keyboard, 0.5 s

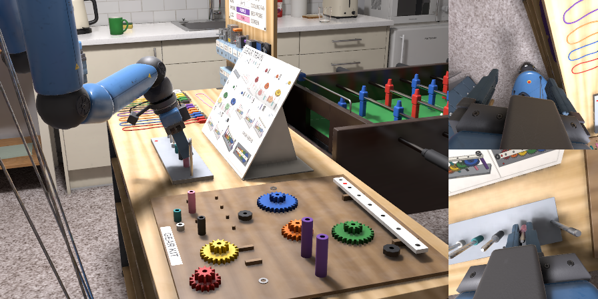R -110 468 1306, 34 94 7, 21 0 -98, 14. L -517 370 1759, 1 100 0, 95 0 -32, 94. Base. Camera 524, -1 34 94, 100 3 0

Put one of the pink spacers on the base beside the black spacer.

R> z11
